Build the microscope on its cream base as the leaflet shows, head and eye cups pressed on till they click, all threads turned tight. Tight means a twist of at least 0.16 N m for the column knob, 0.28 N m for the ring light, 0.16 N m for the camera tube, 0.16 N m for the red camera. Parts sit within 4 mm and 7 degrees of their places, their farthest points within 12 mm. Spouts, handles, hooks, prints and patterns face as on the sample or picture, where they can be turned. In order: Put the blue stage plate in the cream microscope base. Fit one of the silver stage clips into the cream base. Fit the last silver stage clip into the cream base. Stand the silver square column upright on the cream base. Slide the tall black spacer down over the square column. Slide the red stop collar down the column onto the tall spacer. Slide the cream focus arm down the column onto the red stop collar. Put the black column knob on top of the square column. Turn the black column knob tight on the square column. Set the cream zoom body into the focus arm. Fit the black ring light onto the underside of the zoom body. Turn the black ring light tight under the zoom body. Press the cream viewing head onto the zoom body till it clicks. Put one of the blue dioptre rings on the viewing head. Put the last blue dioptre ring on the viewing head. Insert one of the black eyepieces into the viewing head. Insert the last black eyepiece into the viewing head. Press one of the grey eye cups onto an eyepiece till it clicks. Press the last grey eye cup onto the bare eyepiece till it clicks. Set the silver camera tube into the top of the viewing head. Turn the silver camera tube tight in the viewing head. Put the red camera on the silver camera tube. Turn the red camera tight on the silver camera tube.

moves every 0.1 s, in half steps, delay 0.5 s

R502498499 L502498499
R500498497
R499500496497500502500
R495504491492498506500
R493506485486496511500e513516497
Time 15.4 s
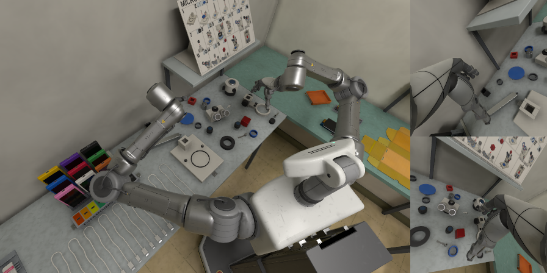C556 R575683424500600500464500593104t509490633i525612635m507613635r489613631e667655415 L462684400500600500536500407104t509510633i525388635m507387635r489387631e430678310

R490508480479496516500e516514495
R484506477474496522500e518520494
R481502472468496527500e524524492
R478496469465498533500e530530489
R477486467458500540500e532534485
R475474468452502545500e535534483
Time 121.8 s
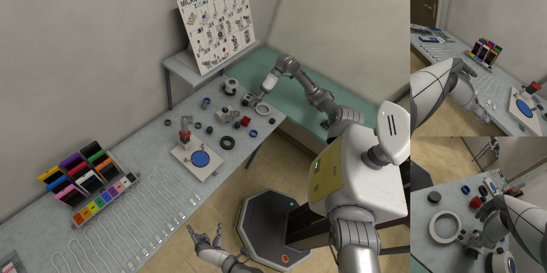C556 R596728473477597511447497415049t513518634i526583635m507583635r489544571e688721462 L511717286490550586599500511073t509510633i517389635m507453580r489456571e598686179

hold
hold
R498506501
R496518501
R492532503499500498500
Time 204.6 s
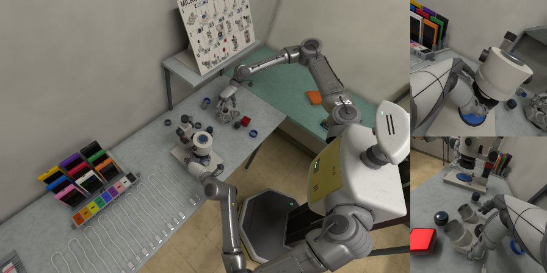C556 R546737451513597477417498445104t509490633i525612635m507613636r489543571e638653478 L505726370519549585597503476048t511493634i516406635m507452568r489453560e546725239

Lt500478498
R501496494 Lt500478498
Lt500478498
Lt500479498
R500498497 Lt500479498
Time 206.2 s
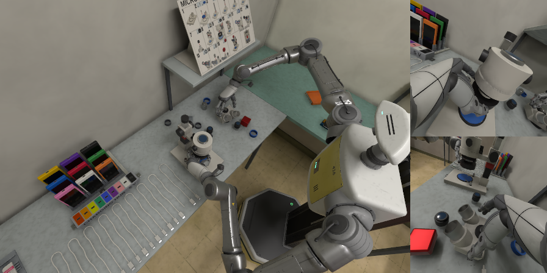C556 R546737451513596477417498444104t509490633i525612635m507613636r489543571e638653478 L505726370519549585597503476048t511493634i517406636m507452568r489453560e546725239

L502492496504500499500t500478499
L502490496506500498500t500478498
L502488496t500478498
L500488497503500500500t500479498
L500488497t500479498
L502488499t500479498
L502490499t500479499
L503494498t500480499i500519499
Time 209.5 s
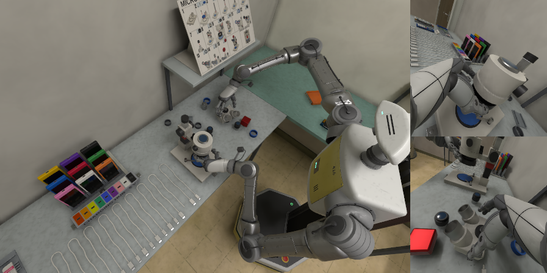C556 R546737451513596477417498444104t509490633i525612635m507613636r489543571e638653478 L510722370456543579588502547048t511493634i517407636m507452568r489453560e567753275

L504500505502478499500t500480499e506492543
L501502502t500480499
L500504500t500480499
Lt500480499
Lt500480499
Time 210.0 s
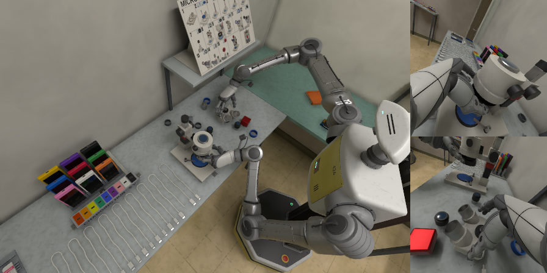C556 R546737451513597477417498444104t509490633i525612635m507613636r489543571e638653478 L511722371429543556563501578048t511493634i516407636m507452568r489453560e570752294

Lt500480499
Lt500481499
L499500498t500491500i500509500
Lt500501500i500499500
L500498500
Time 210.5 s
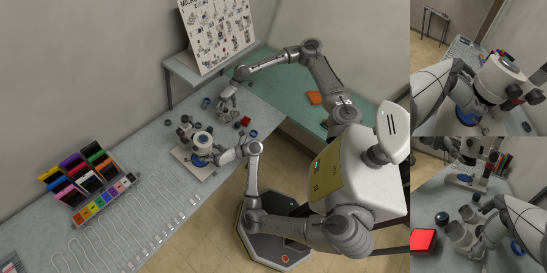C556 R546737451513597477417498444104t509490633i525612635m507613636r489543571e638653478 L512722371425543550555500584047t511493634i517407636m507452568r489453560e571751299

hold
L503500498t500501500i500499500
L511500491
L516498485498504501500t499506500i500494500m500500501r500501501
L518498478498510501500t499509500i500491500m500501506r500502505
L513498475500520500500t498511500i499489500m500502508r500503507
L503498475500528500500t499510499i500490499m500501508r500503507
L496498475501534502500m500500506r500501506e483504422
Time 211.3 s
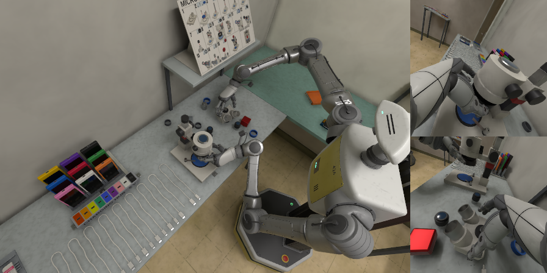C556 R546737451513596477417498444104t509490633i525612635m507613636r489543571e638653478 L512722371425543550555500583051t511495634i517404636m507452568r489453560e571751299

L493498478500536503500i500497499e478498413
L491500479498538501500m500500502e480494412
L488498479500538500500m500500501r500500501e481490411
L487498480500538500500m500500501e479484408
L484498479500538503500e476476407
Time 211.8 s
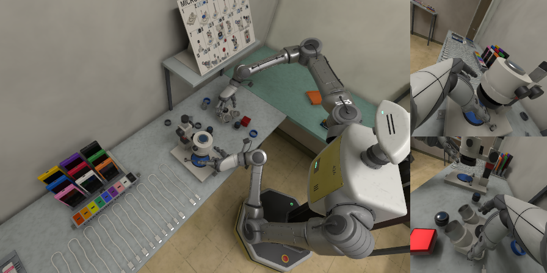C556 R546737451513596477417498444104t509490633i525612635m507613636r489543571e638653478 L515722367434543561568501573071t509509633i517390635m507453577r489457568e572754289

L481498482500540503500e475468406
L479498483500540500500e473460410
L479496483500538500500e471450414
L478496484498538501500
L475498487500538503500
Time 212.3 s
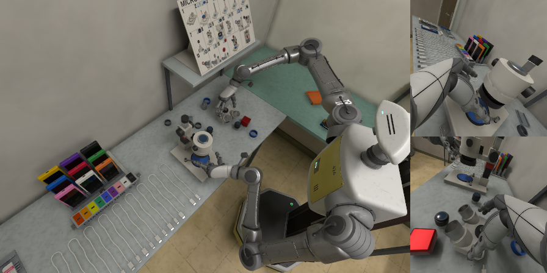C556 R546737451513596477417498444104t509490633i525612635m507613636r489543571e638653478 L513722362459543580589502545072t509510633i516390635m507453580r489456571e567752265

L473498488501538502500
L473498491500538500500
L471498492498538501500
L472496494498538501500
L474496495500536500500
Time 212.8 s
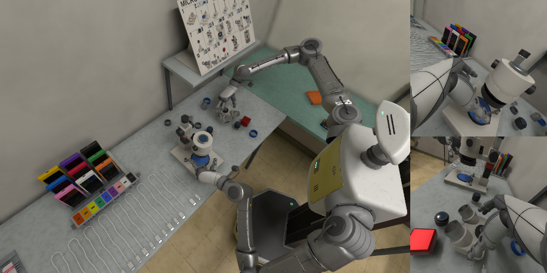C556 R546737451513596477417498444104t509490633i525612635m507613636r489543571e638653478 L508722360490544589599503510072t509510633i516390635m507453580r489456571e559740242

L476496498500528500500
L482496496498520501500
L489496496498510501500
hold
hold
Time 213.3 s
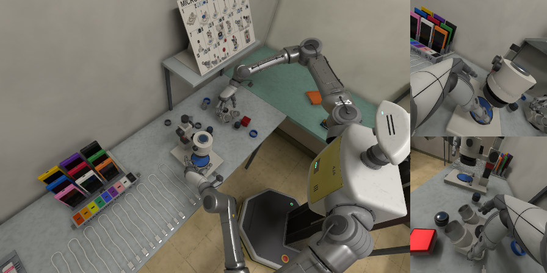C556 R546737451513597477417498444104t509490633i525612635m507613636r489543571e638653478 L503722358521544587597504474072t509510633i516390635m507453580r489456571e549720227

hold
hold
Li502497499m499500506
Li505497500m499496525
Li507497500m498472546
Li507498500m500446547
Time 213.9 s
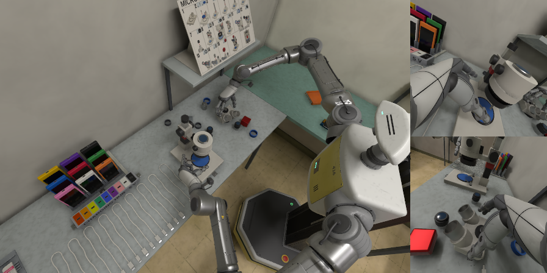C556 R546737451513597477417498444104t509490633i525612635m507613636r489543571e638653478 L500722358532545584593504463072t509510633i516390635m507453580r489456571e542705224

Lm499446527
Lm502461508
Lm502481500
hold
L503498500t501497501i500502501m501501500
L509498508502498499500i500501500m500501500
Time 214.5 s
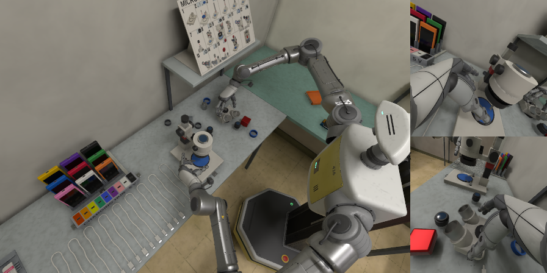C556 R546737451513597477417498444104t509490633i525612635m507613636r489543571e638653478 L500722358532545584593504463080t509510633i523388635m504439619r489456571e542705224

L514498517505496496500t500490502i500504501m500505500r500500499
L515498526509494493500t500499500i500498499m500501500r500500501e507544525
L515502529513496490500t500499500i500496499m500501500
L512506526517500489500t500491501i501500500m500506500r500500499
L510508523520504490500t500501500i500496499m500502500r500501500
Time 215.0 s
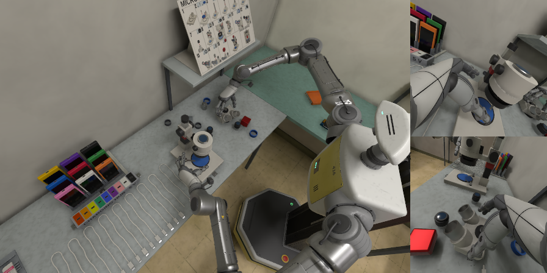C556 R546737451513596477417498444104t509490633i525612635m507613636r489543571e638653478 L500722358532545584593504463104t509510633i526388635m507388635r489456571e542705224

L507506522517506492500t500500499i500500499m500502500r500500501
L509504521511506494500i500500499r500500501
L510502523i500503499
L513500523t500498500i500501500m500503500r500500499
L511498517500500500500t500488501i500506501m500509500r500500497
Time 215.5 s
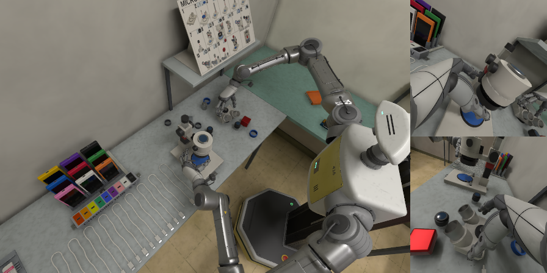C556 R546737451513596477417498444104t509490633i525612635m507613636r489543571e638653478 L503722365532535588594501465095t510503635i525392636m507392635r489456571e544716230

L507498509t500497500i500503500m500503500r500499500
Lt501497500i500505500m500503500r500500501
Lt499503499i500506499m500504500
Li500509500m500509500
Li500510500m500505500
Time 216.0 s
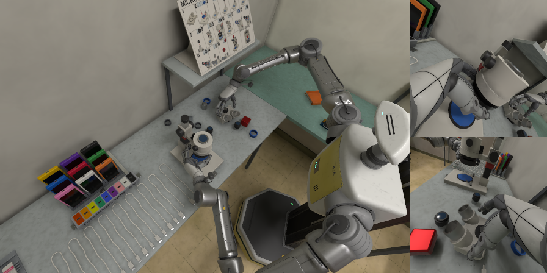C556 R546737451513597477417498444104t509490633i525612635m507613636r489543571e638653478 L505723372537526589592500462092t510502634i525394635m507395635r489457571e544721236

L503498498500498500500t500490501i500501501r500500499
L506498498500490500500t501479501i500504501m500507499r500500497
L509498498503478500500t501471499i499509500m500512498
L509498498503470500500t501473499i499511499r500500497
L509498498503464500500t501474498i499513499m499514498r500500497
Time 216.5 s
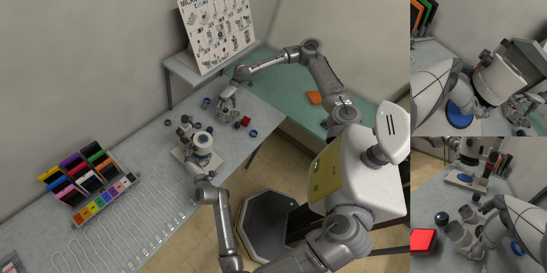C556 R546737451513596477417498444104t509490633i525612635m507613636r489543571e638653478 L506723373537526589592500462081t510500634i525403635m507403635r489457571e544722237

L509498498503460500500t501474499r500500497
L509498498503460500500t501473499r500500497e578582574
L507498499503460500500t501473499i499512500r500499497e575568576
L507498499504460499500t500473499r500499497
L507498499503460500500t500473499r500499497
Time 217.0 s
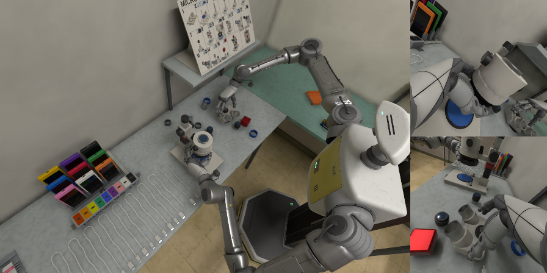C556 R546737451513597477417498444104t509490633i525612635m507613636r489543571e638653478 L506723373524525594597500475077t511497634i525405636m507403635r489457568e553735241

L508498501503460500500t500473499i500511500e569538586
L508498501503462500500t500473499m500513499r500499498e547522567
L507500502503462500500t500473499e521510550
L507500502503460500500t500473499r500498499e502500542
L505498504504462502500t500481500i500508500m500509499r500499500e490494539
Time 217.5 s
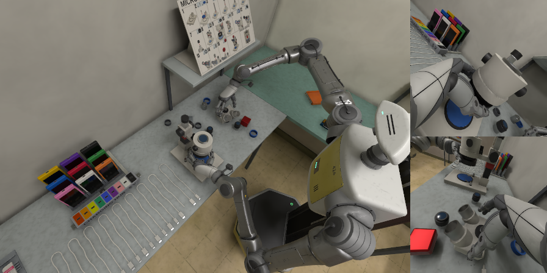C556 R546737451513596477417498444104t509490633i525612635m507613636r489543571e638653478 L507723373493524597600500507077t511498634i525406636m506404635r489456564e574756260

L504498505502468503500t500494500i500502500m500503500r500501500e483492534
L502498503501476502500t500501500i500499500m500499500e477490523
L500498500500496500500
L496498498498516501500i500499500m500499500
L495498496498530501500t500500501i500499500m500499500
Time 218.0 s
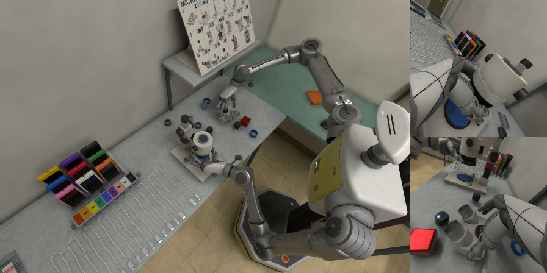C556 R546737451513597477417498444104t509490633i525612635m507613636r489543571e638653478 L507723373457522587589498545077t511498634i526406636m507404635r489454561e584761276

L495498494498536501500t500502500i500496500m500496500
L495496494498536501500t499506500i500491500m500492500r500501504
L495496494497538500500t499504500r500501506
L496498495497538500500r500501506
L496498495498538501500t500499500r500500506
